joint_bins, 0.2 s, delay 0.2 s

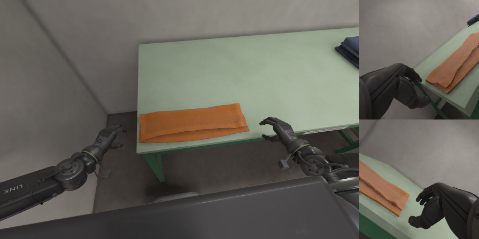R joints -1 104 -70 128 -74 -56 159, 341 -385 868, 56 13 -82, 83 0 56, 36, tips 13 15 104, 18 63 105, 3 63 105, -10 64 102, -23 66 92. L joints 25 76 -74 135 -41 -33 105, 394 170 862, 43 -33 -84, -79 32 -53, 36, tips 13 -15 105, 17 -64 105, 4 -64 105, -11 -64 102, -23 -66 92. Torso joints 713. Base. Head -9 57. Camera 120 -11 1369, 53 -8 -84, -15 -99 0

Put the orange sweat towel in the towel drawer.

128 128 128 128 128 128 128 114 128 128 128 128 128 128 128 128 128 128 128 128 128 128 128 165 130 115 123 204 148 77 183 128 131 128 127 126 128 128 126 128 128 126 128 128 128 128 128 128 128 128 128 128
